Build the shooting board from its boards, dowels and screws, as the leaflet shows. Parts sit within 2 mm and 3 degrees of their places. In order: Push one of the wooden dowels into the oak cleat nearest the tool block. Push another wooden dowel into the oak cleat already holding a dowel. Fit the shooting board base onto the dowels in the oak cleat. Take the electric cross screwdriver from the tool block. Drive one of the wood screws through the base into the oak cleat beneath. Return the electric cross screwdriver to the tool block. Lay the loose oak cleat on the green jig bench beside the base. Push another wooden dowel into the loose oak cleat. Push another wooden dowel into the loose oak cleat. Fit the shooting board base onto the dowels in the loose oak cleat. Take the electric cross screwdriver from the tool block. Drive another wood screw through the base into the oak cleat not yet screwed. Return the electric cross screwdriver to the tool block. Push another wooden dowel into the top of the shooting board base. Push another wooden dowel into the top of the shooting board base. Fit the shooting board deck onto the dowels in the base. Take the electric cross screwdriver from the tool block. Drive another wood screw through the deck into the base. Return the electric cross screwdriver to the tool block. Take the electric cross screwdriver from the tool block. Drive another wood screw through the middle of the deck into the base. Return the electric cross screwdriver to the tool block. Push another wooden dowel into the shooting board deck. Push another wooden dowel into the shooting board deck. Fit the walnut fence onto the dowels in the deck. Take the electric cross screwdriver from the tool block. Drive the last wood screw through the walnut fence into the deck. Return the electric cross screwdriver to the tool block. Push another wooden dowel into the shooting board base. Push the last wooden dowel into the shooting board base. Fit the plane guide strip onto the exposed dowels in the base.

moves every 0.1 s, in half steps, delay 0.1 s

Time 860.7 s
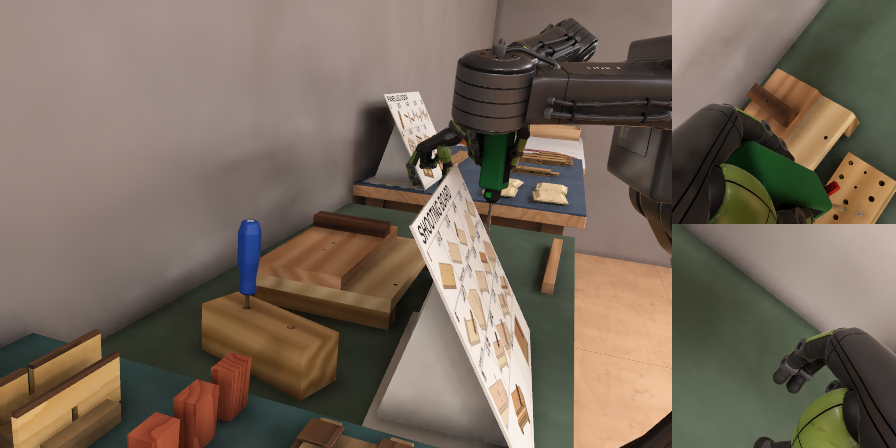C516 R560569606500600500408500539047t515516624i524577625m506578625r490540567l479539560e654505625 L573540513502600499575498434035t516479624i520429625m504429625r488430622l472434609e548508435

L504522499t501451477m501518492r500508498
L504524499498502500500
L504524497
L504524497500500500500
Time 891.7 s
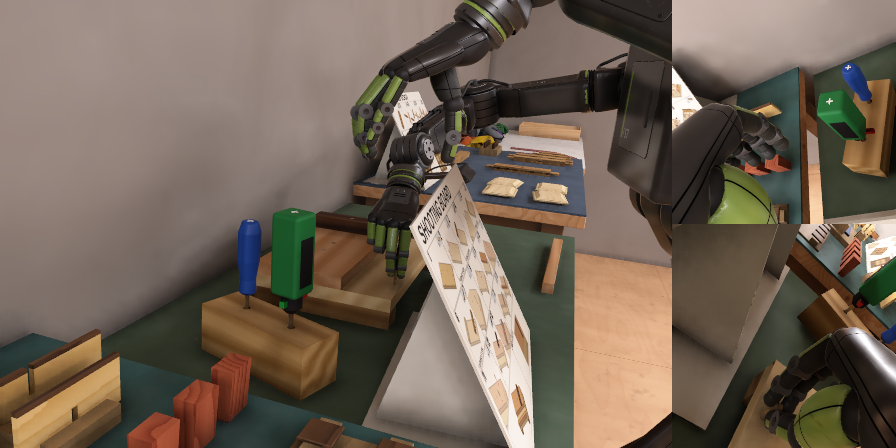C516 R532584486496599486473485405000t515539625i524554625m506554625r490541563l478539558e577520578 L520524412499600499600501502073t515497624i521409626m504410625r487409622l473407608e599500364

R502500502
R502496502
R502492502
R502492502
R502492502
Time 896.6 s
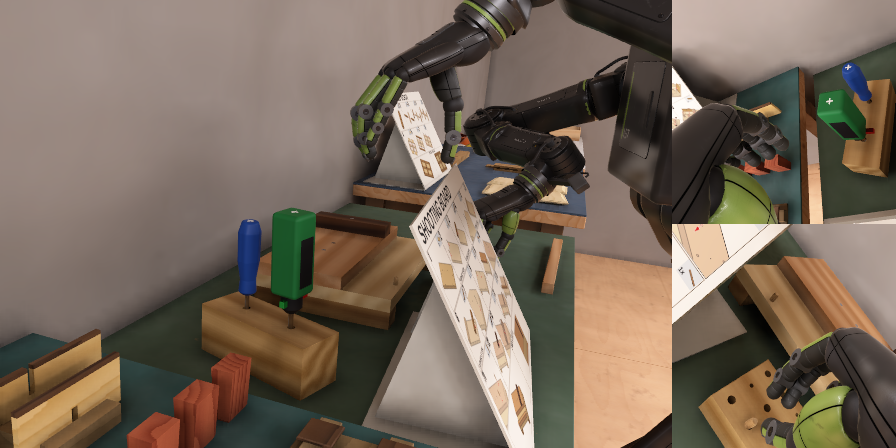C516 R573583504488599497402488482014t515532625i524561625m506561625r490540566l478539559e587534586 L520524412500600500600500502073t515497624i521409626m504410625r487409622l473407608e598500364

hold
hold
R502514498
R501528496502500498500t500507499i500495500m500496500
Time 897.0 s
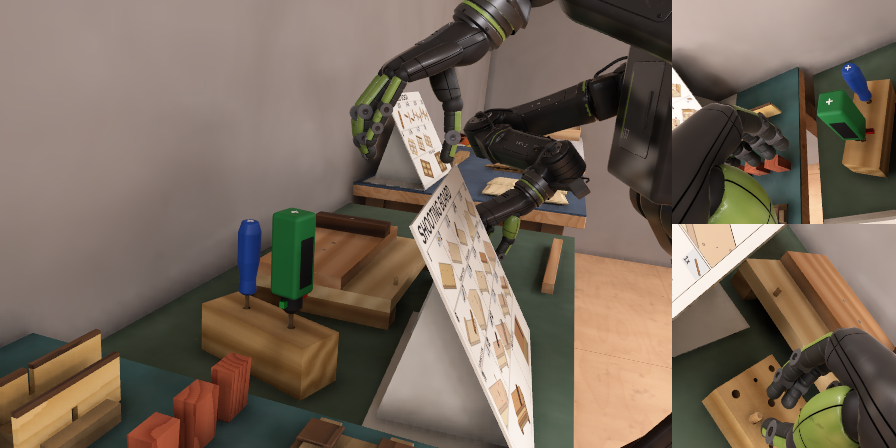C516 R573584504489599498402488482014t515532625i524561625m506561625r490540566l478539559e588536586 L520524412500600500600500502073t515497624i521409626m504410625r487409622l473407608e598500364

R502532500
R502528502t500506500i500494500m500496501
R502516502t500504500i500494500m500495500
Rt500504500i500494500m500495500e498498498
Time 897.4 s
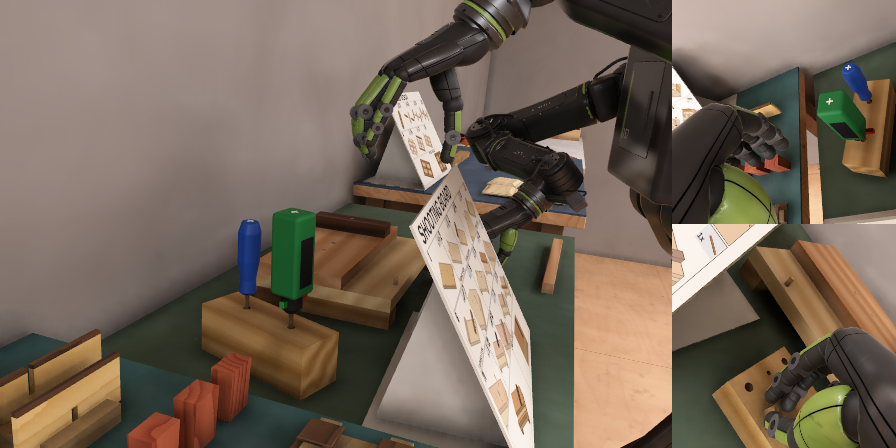C516 R573591504490599498402490482003t515539624i524556626m506557626r490540566l478539559e589539585 L520524412500600500600500502073t515497624i521409626m504410625r487409622l473407608e598500364

Rt500499500
Rt500502499i499499499m500499499r500500499
Rr500500498l501500499
Rl501500498
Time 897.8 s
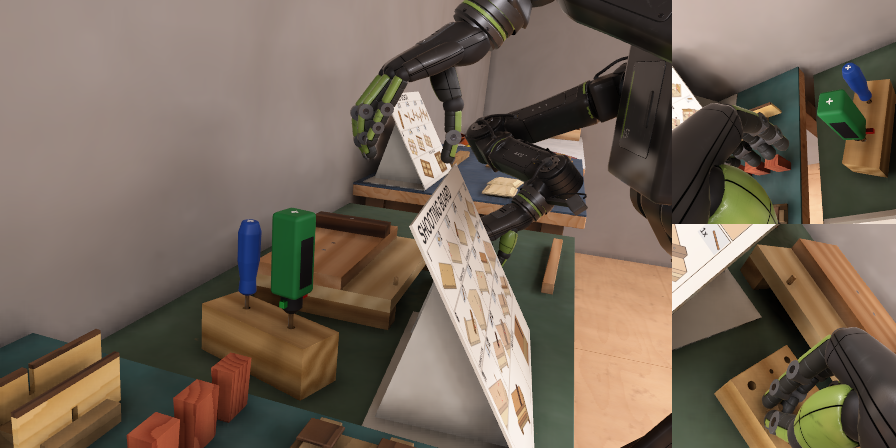C516 R573591504490599498402490482000t515539624i524552626m507554626r490540566l478539559e589538585 L520524412500600500600500502073t515497624i521409626m504410625r487409622l473407608e598500364

Rr500500498
hold
hold
R502490502
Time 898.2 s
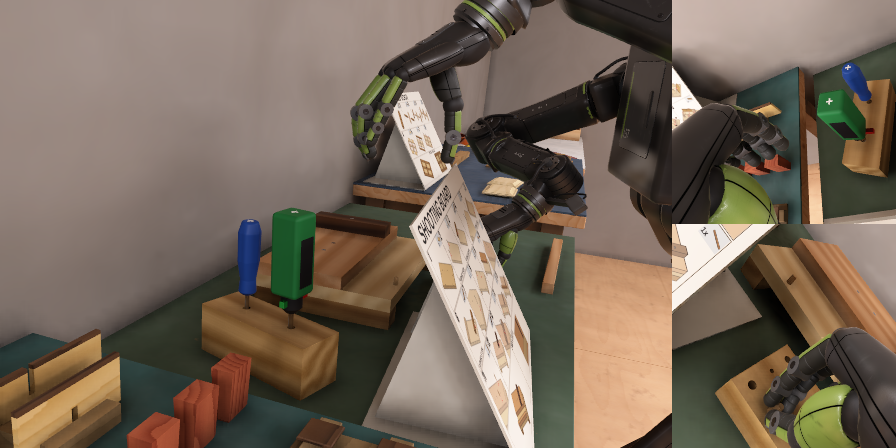C516 R573591504490599498402490482000t515539624i524554626m507555625r490540563l479539557e589538585 L520524412500600500600500502073t515497624i521409626m504410625r487409622l473407608e598500364

R502478502
R502468502
R500464508
R490454531e502462532
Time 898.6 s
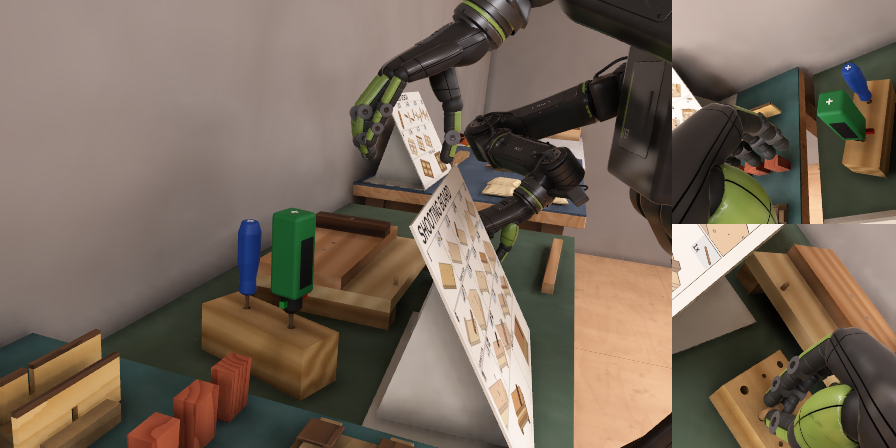C516 R573586504490599498402490482000t515539624i524554626m507555625r490540563l479539557e588537585 L520524412500600500600500502073t515497624i521409626m504410625r487409622l473407608e598500364

R476450557498502502500e518444562
R459460575
R447474586498500502500
R442480589498500502500
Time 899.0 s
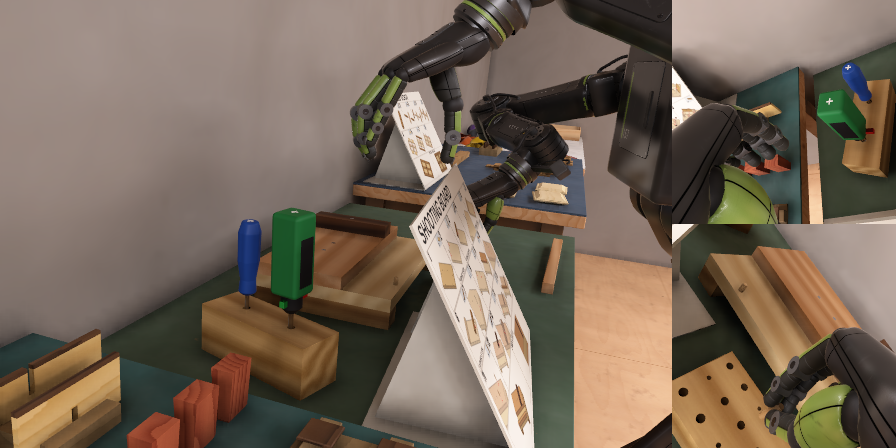C516 R566578516489599498402488482000t515539624i524554626m507555625r490540563l479539557e592527597 L520524412500600500600500502073t515497624i521409626m504410625r487409622l473407608e598501364

R443482586498500502500
R448486579498500502500e559458552
R456492568498500502500e548468538
R475508541498500502500e528490517
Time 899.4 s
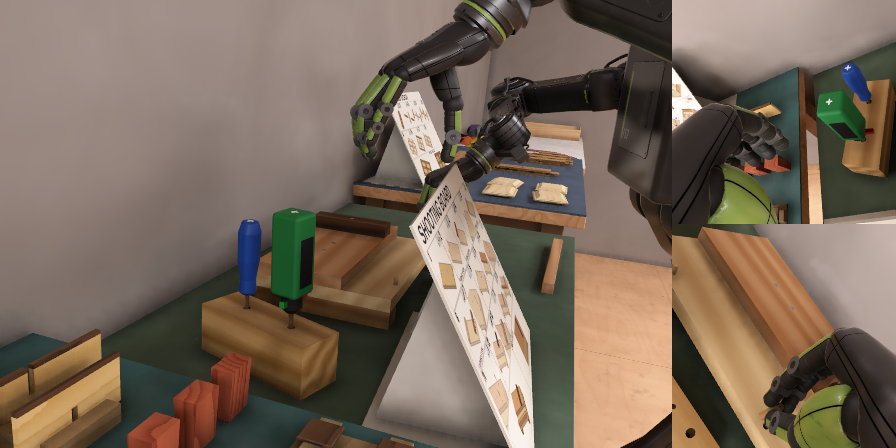C516 R553575535487599497402487482000t515539624i524554626m507555625r490540563l479539557e608515613 L520524412500600500600500502073t515497624i521409626m504410625r487409622l473407608e598500364

R491522518
R501518504
hold
hold
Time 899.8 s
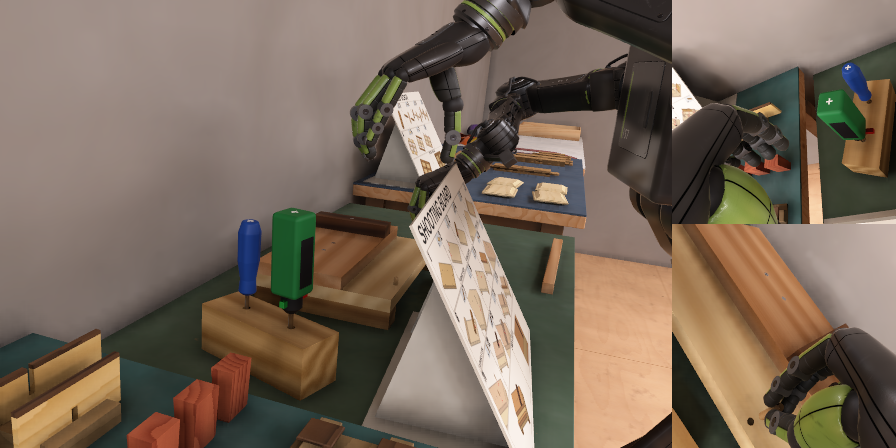C516 R551578537486599496403486482000t515539624i524554626m507555625r490540563l479539557e610517614 L520524412500600500600500502073t515497624i521409626m504410625r487409622l473407608e598501364

hold
hold
R504506499
R504512497
R504518497
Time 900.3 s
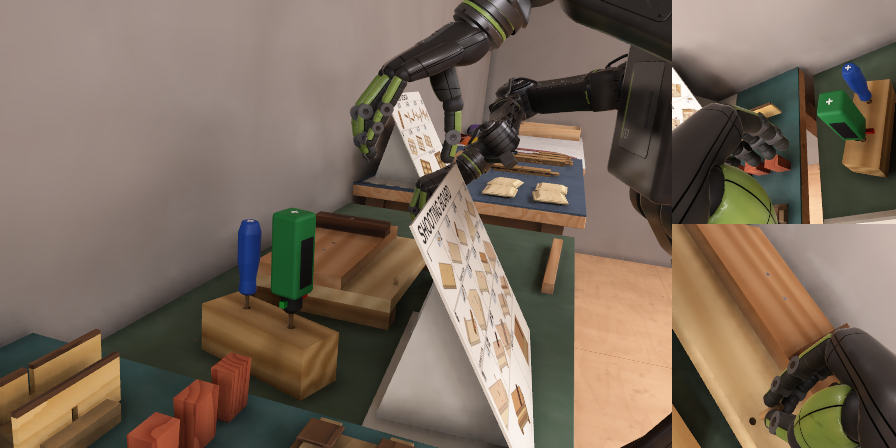C516 R552580537486599496403486482000t515539624i524554626m507555625r490540563l479539557e610518614 L520524412500600500600500502073t515497624i521409626m504410625r487409622l473407608e598501364

R502518500
R500514502
R499508504
R499506504
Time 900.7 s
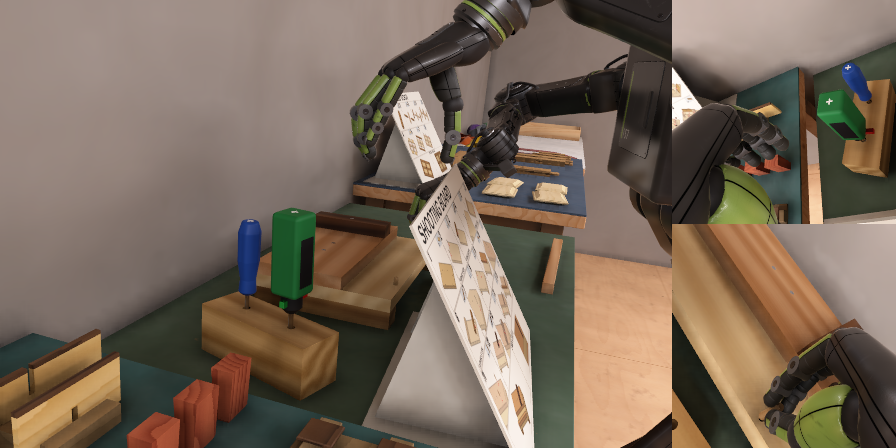C516 R551583537486599496403486482000t515539624i524554626m507555625r490540563l479539557e610520613 L520524412500600500600500502073t515497624i521409626m504410625r487409622l473407608e598501364

R499504504
R500502502
R502502500
R502504502
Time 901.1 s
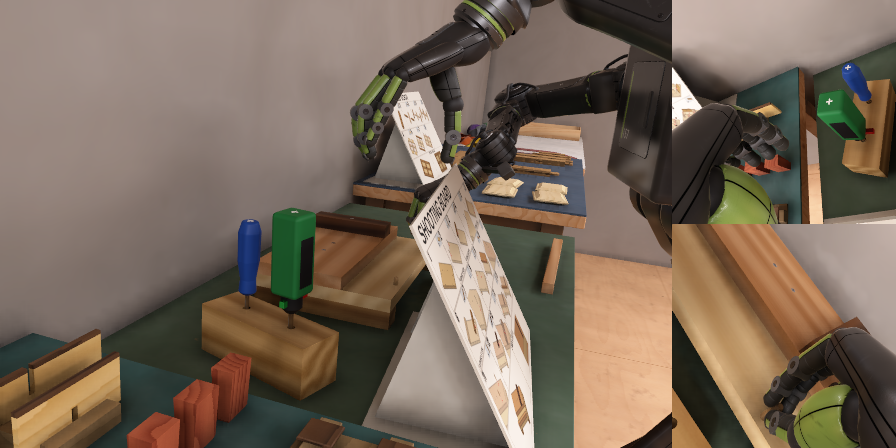C516 R551584537486599496403486482000t515539624i524554626m507555625r490540563l479539557e610520613 L520524412500600500600500502073t515497624i521409626m504410625r487409622l473407608e598501364

R502504502
hold
hold
R502496502
R502492502
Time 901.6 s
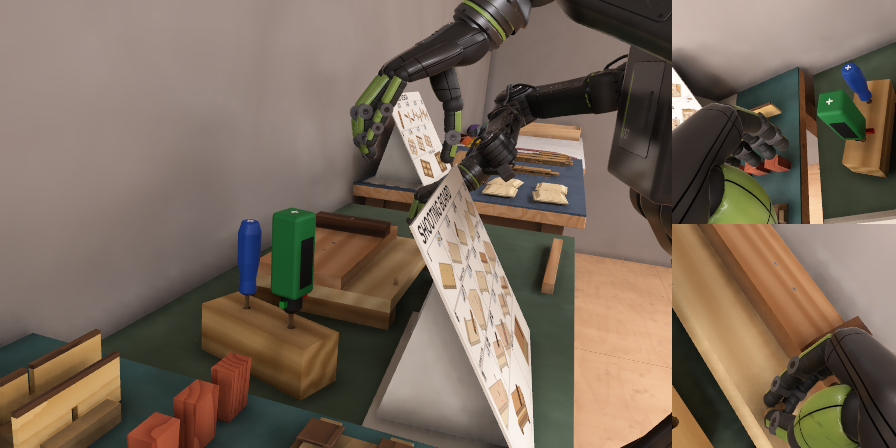C516 R551584537486599496403486482000t515539624i524554626m507555625r490540563l479539557e610520613 L520524412500600500600500502073t515497624i521409626m504410625r487409622l473407608e598501364

hold
hold
hold
hold
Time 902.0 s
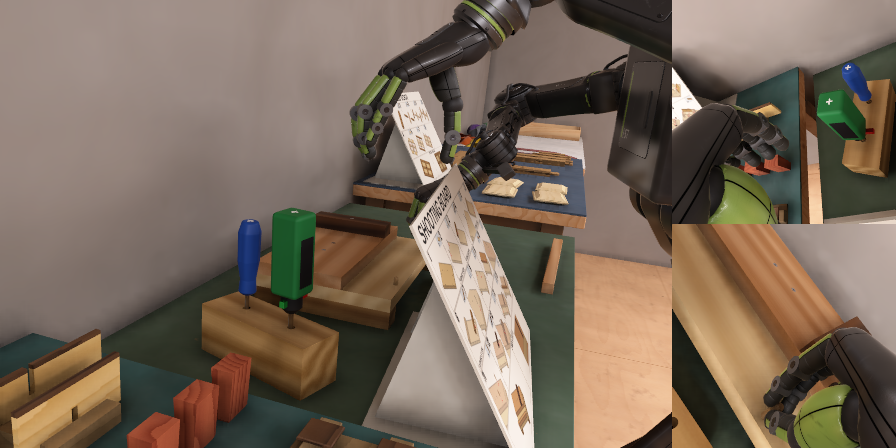C516 R551584537486599496403486482000t515539624i524554626m507555625r490540563l479539557e610520613 L520524412500600500600500502073t515497624i521409626m504410625r487409622l473407608e598501364

R502498502t500501500
R502500502t500499500i500499500m500499500
R502492502t500498500i500502500m500502500
R500484500t500496500i500505500m500505500
R496474501502500498500t500494500i500508500m500507500r500500501l500500501
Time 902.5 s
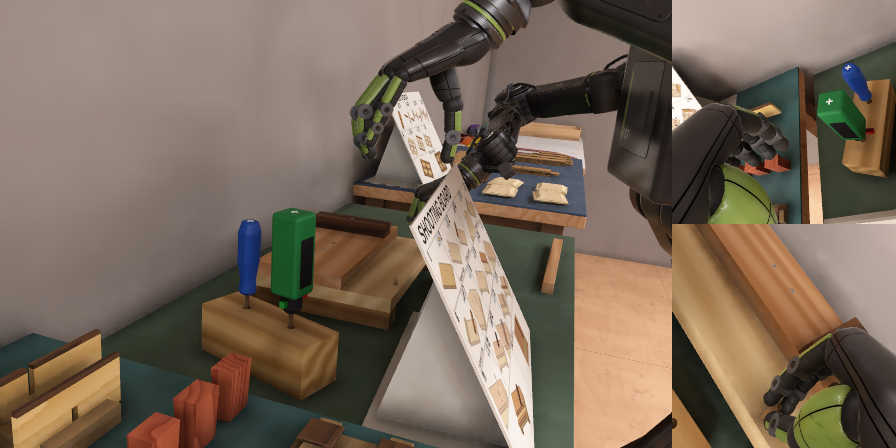C516 R551583537486599496403486482003t515537624i524555626m507556625r490540563l479539557e610520613 L520524412500600500600500502073t515497624i521409626m504410625r487409622l473407608e598501364

R492472500502500491500m500505500r500500502
R480480500503500483500i500503500l500500502e469466488
R469492498502500479500
R477502498501500485500r500500501
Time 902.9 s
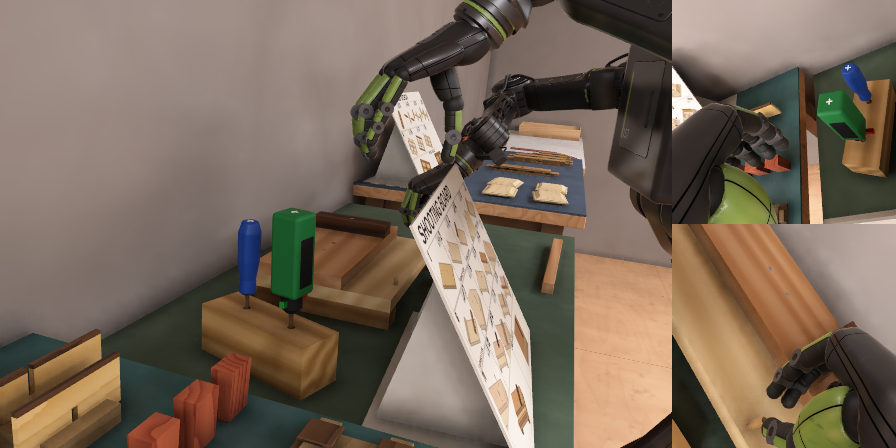C516 R547579537497600498402497482015t515532624i524562626m507562625r490540565l479539559e604514611 L520524412500600500600500502073t515497624i521409626m504410625r487409622l473407608e598500364

R492510500501500494500
R500512502502500498500
R505512503
R507518503
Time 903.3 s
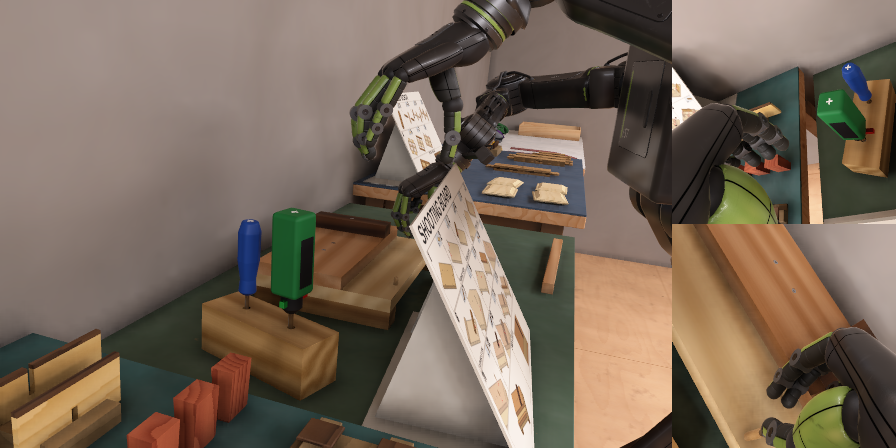C516 R546581536500600499402500482014t515532624i524562626m507562625r490540566l479539559e602514610 L520524412500600500600500502073t515497624i521409626m504410625r487409622l473407608e599500364

R505526503
R505532503500500498500
R505536505
R505538507502502498500
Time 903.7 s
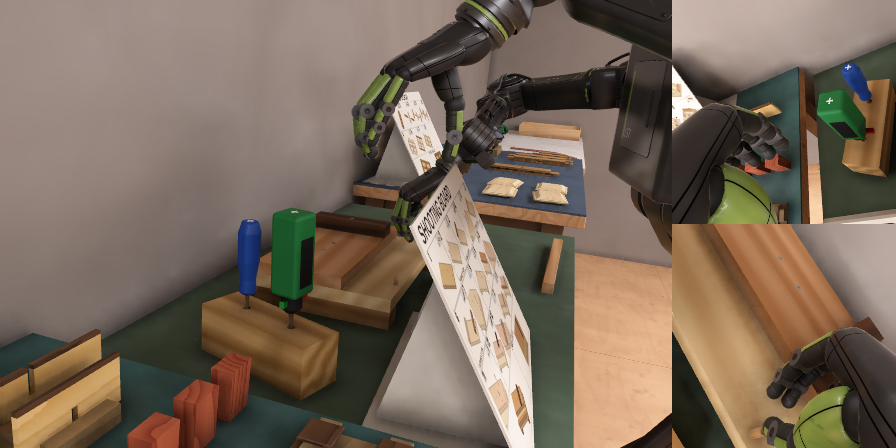C516 R546583536501600499402500482013t514533624i524562626m507562625r490540566l479539559e602515609 L521523412499600500600501502073t515497624i521409626m504410625r487409622l473407608e598500364

R505538507t501498501
R505536507t501497502
Rt501496502
hold
Rt502495502
R503528507
R505502505t502494502
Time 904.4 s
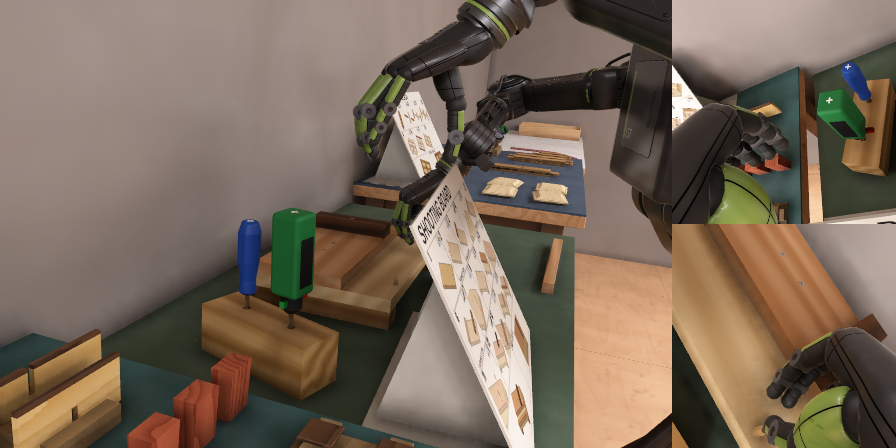C516 R546584536501600499402501482012t514534623i524562626m507562625r490540566l479539559e602516609 L521523412499600500600501502073t515497624i521409626m504410625r487409622l473407608e598500364

R505470505e501478504
R502442502t500493502e502462508
R502436502t499500500
R506458499t499503499
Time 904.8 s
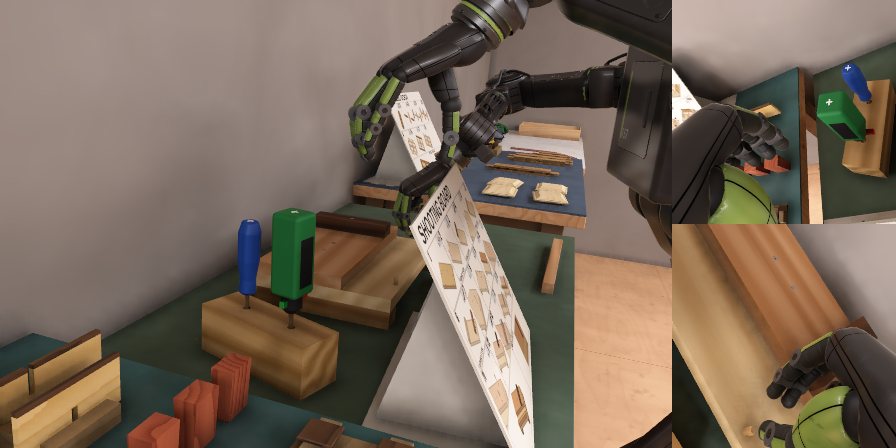C516 R546578537502600500402502483018t516529625i524562626m507562625r490540566l479539559e602512610 L520524412500600500600500502073t515497624i521409626m504410625r487409622l473407608e598500364

R504484501
hold
hold
hold
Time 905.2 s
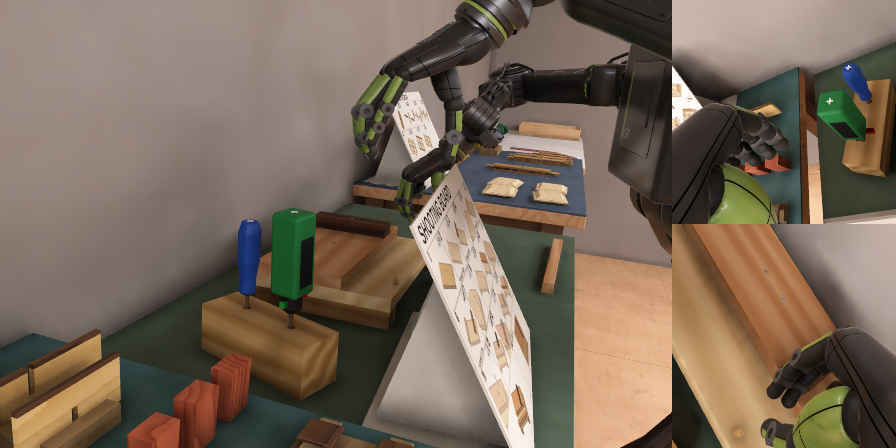C516 R547573537501600500402501483015t515531625i524562626m507562625r490540566l479539559e603509610 L520523412500600500600500502073t515497624i521409626m504410625r487409622l473407608e599500364

hold
B499503496
B495510483
B490521466
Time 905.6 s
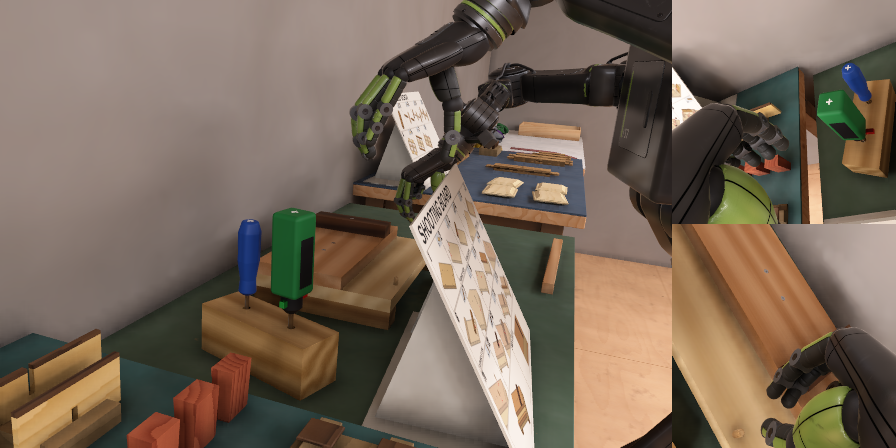C516 R547573537501600500401501483015t515532624i524562626m507562625r490540566l479539559e603509610 L520524413500600499600500502073t515497624i521409626m504410625r487409622l473407608e598500364

B485530451
B482538440
B481541434
B482541435
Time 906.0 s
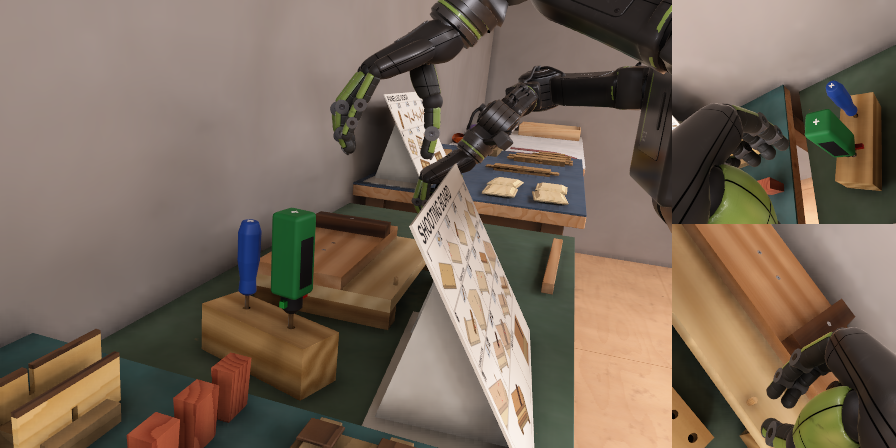C516 R558573538501600499400501496015t515532624i524562626m507562625r490540566l479539559e623509602 L514523418499600499599500488073t515497624i521409626m504410625r487409622l473407608e585500358

B483537441
B486530452
B491519468
B496509485
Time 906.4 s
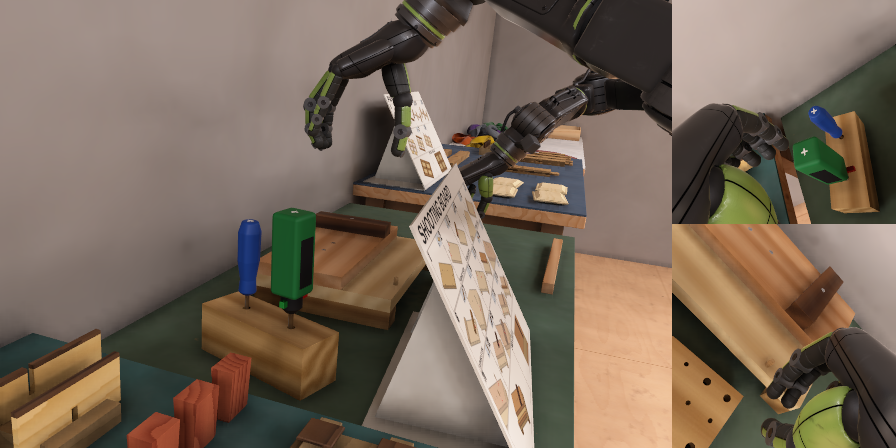C516 R571573534501600500401501515015t515532624i524562626m507562625r490540566l479539559e649509586 L506524425500600500595500470073t515497624i521409626m504410625r487409622l473407608e564500355

hold
hold
hold
hold
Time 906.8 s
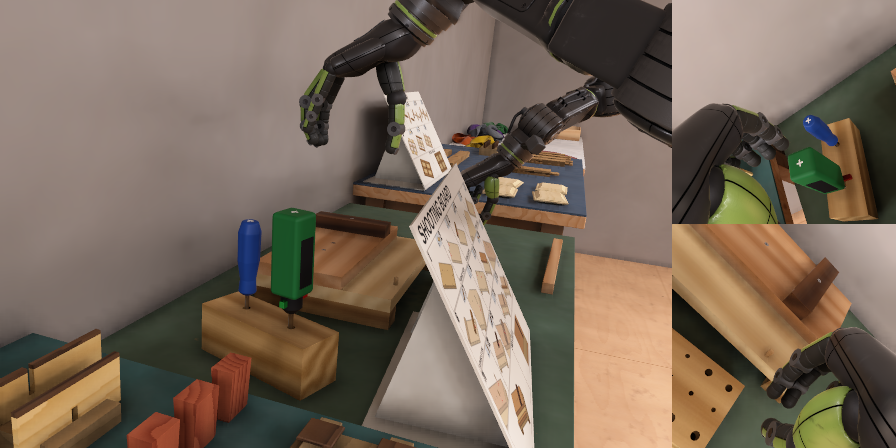C516 R572574535501600499401501517015t515532624i524562626m507562625r490540566l479539559e650509585 L506523427499600499595500468073t515497624i521409626m504410625r487409622l473407608e563500355

hold
hold
hold
hold
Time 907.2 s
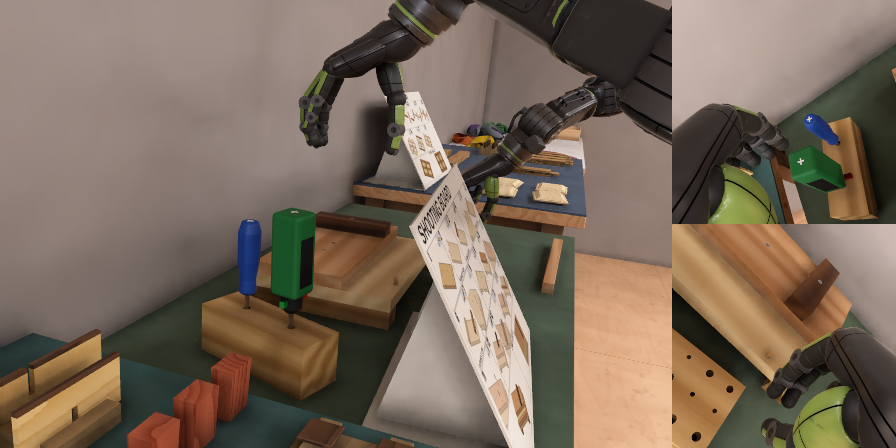C516 R572573534501600499401501517015t515532624i524562626m507562625r490540566l479539559e650509585 L506524426500600500595500469073t515497624i521409626m504410625r487409622l473407608e563500354

R507482505t500496500i500505500m500505500
R518468508500502500500t500486500i500515500m500515500
R553486522500506500500
R588518539500510500500
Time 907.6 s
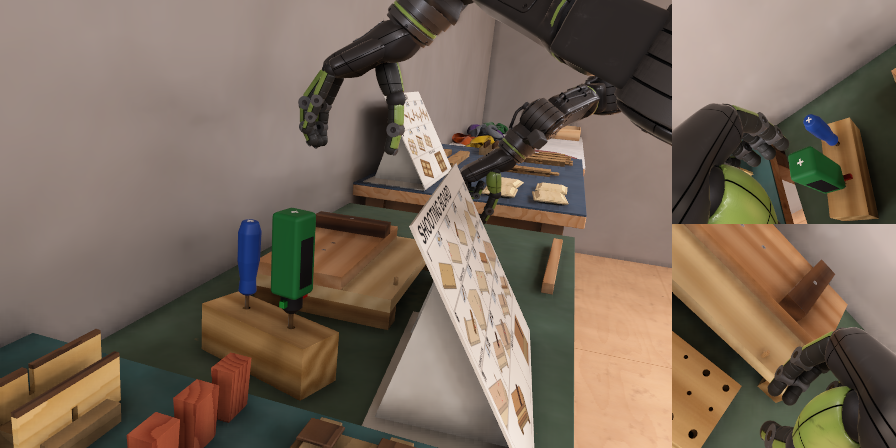C516 R574570536501600499401501517026t515527625i524568626m507568625r490540566l479539559e652508586 L506524426500600500595500468073t515497624i521409626m504410625r487409622l473407608e563500354

R607536548500512500500
R608536550501512502500
R606536549501512502500
R605536548500512500500
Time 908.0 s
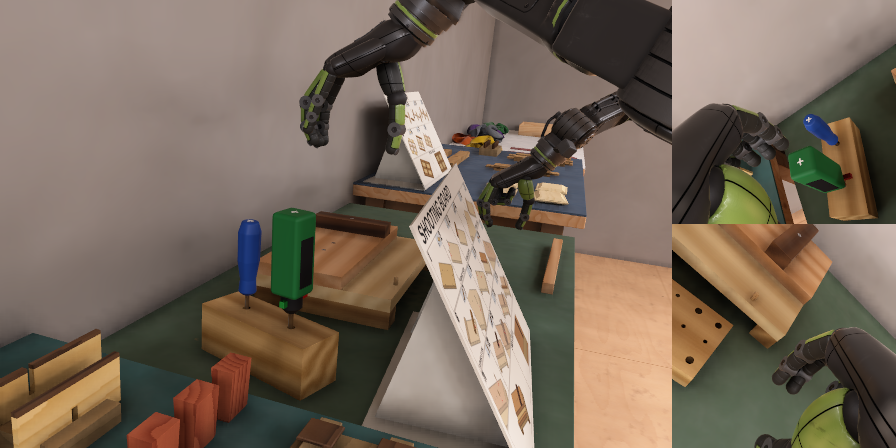C516 R597577546500600500404500526044t515518624i524577626m507577625r490540566l479539559e682510587 L506523426499600500595500468073t515497624i521409626m504410625r487409622l473407608e563500354

R605534548500512500500
R604534548500512500500
R596532541500510500500
R584530536500508500500
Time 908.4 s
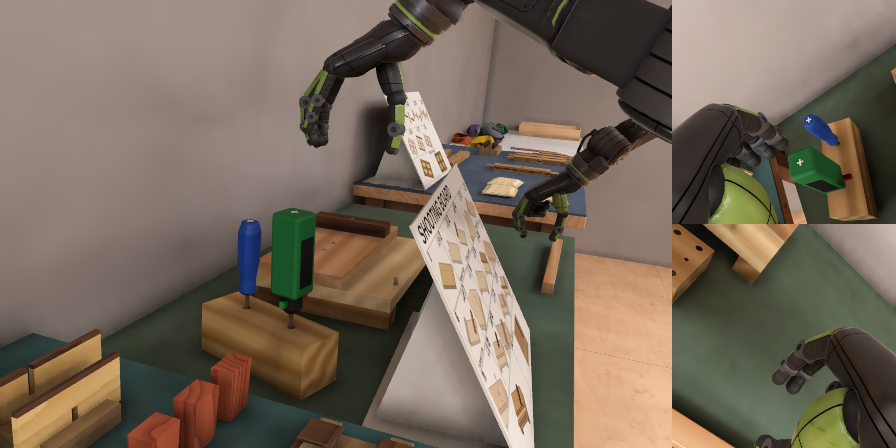C516 R616583555500600500406500534044t515518624i524577626m507577625r490540566l479539559e702508582 L506524426500600500595500468073t515497624i521409626m504410625r487409622l473407608e563500354

R554532524500506500500 L502498499
R523532512
R504520502
hold
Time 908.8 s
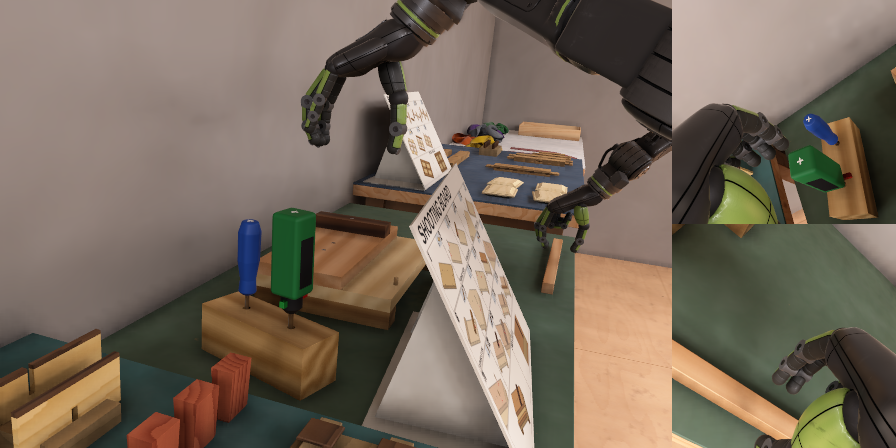C516 R628590561499600500407499538044t515518624i524577626m507577625r490540566l479539559e713504576 L506523426499600500595500469073t515497624i521409626m504410625r487409622l473407608e563500354

hold
hold
hold
hold
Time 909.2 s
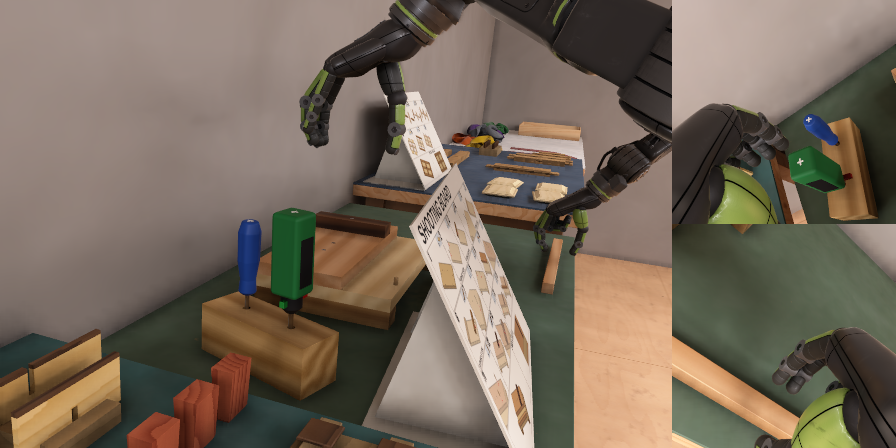C516 R627591561500600500408500538044t515518624i524577626m507577625r490540566l479539559e712505577 L506524426499600500595500468073t515497624i521409626m504410625r487409622l473407608e563500354

hold
R499500498
hold
hold
hold
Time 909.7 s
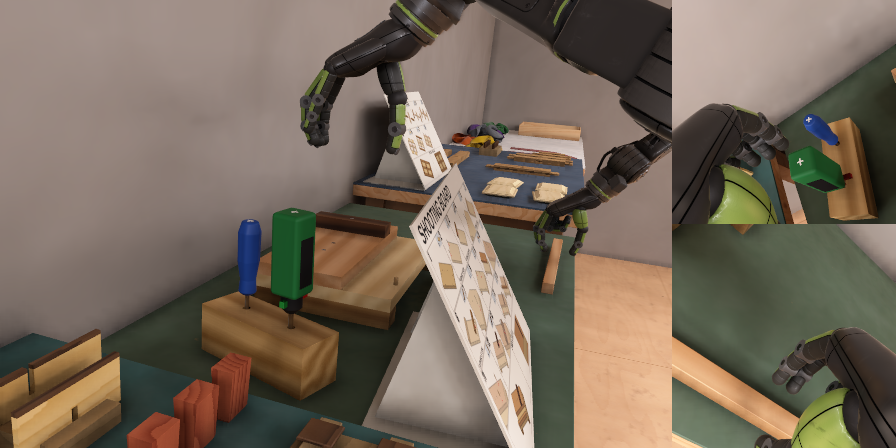C516 R627591561499600500408500538044t515518624i524577626m507577625r490540566l479539559e712505577 L506523426499600500595500468073t515497624i521409626m504410625r487409622l473407608e563500354

R496516505502502499500
R492532510t500506500i500494500m500495500
R493540509
R498534504t500506500i500494500m500495500
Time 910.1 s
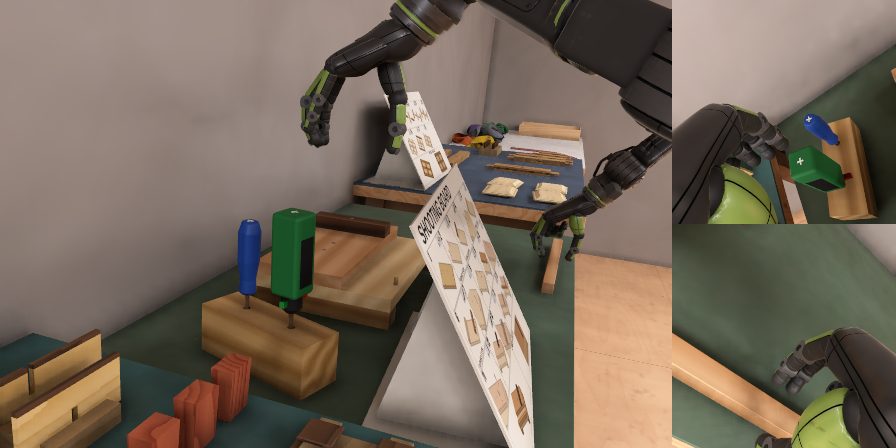C516 R626597562500600500408500539036t515522625i524572626m507573625r490540566l479539559e708507579 L506523426499600500595500469073t515497624i521409626m504410625r487409622l473407608e563500354

R500520500t500505500i500494500m500495500
Rt500504500i500494500m500495500
Rt500504500i500494500m500495500
Rt500505500i500494500m500495500
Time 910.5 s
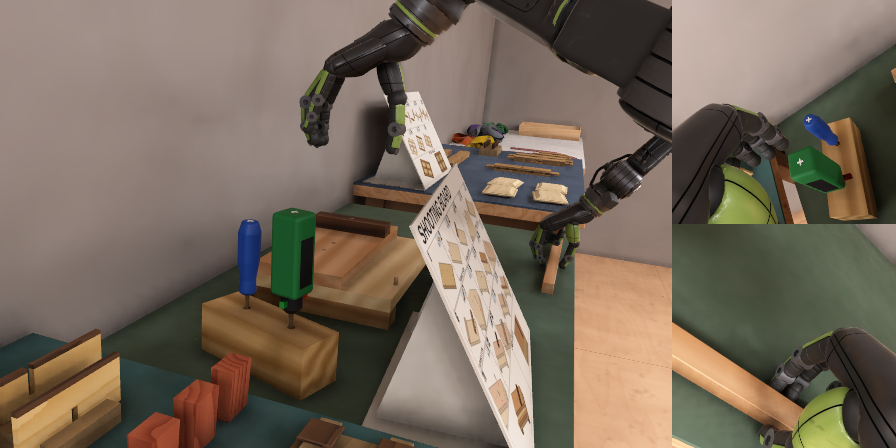C516 R626600562500600500408500539024t515527625i524565626m507567625r490540566l479539559e706508580 L506523426499600500595500468073t515497624i521409626m504410625r487409622l473407608e563500354

Rt500505500i500494500m500495500
Rt500500499m500495500
Rt500499499i500499499m500495500
R502500499t500508498i499494498m500498499
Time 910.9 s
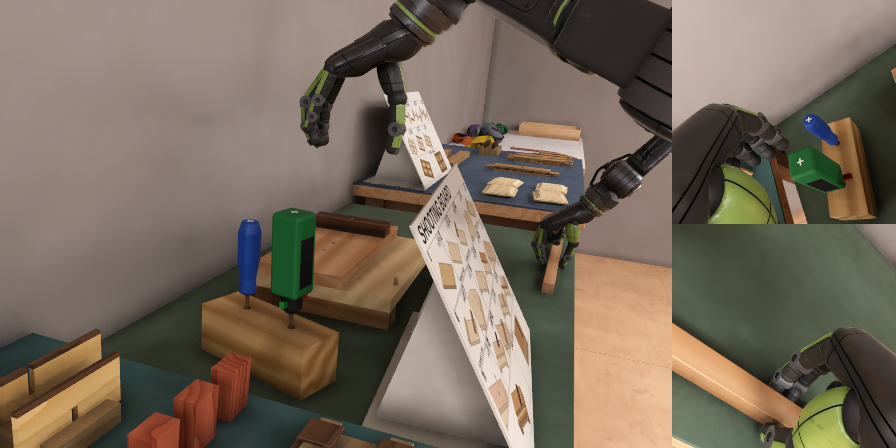C516 R626600562500600500408500539020t515527625i524562626m507562626r490540566l479539559e706508580 L506524426499600500595500468073t515497624i521409626m504410625r487409622l473407608e563500354

Rt501521495i498491497m499495497r500501498l500500498
Rt503530490i498486495m499491495r500500497
Rt503531488i498484494m499488494l501500497
Rr500500497
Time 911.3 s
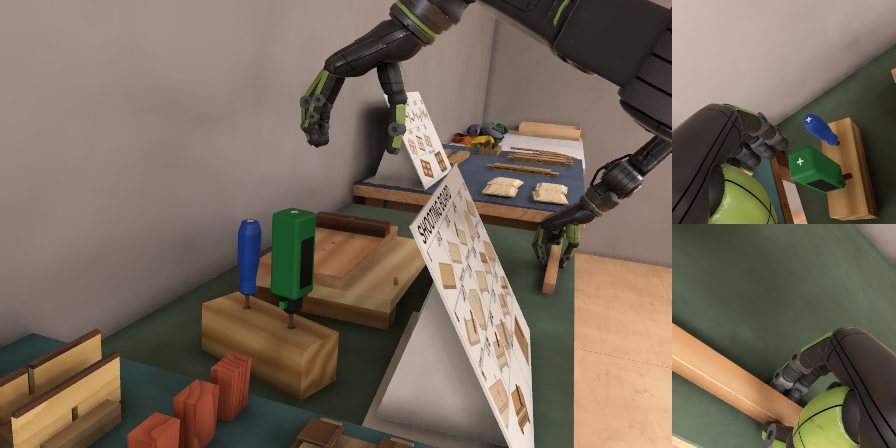C516 R626600562500600500408500539016t515530624i525561626m506562625r490540563l479539557e706508580 L506523426499600500595500468073t515497624i521409626m504410625r487409622l473407608e563500354

R500494500t503529489r500500497l501501498
R500470500i496484494l500500498
R500448500r500500497l500500498
R502458499
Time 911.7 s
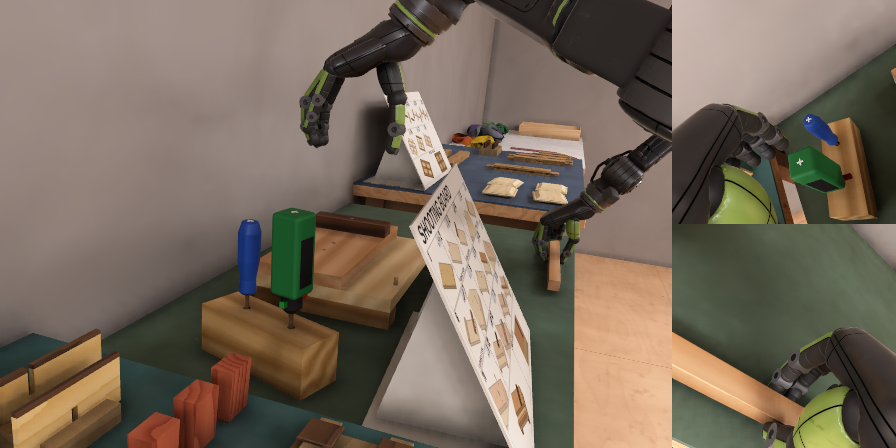C516 R626594562500600500408500539016t514530624i524561626m506562625r491540560l479540554e709506579 L506524426500600500595500468073t515497624i521409626m504410625r487409622l473407608e563500354

R502482499t505529488r499501497l500501498
hold
hold
Rt505529489r500501499l500501498
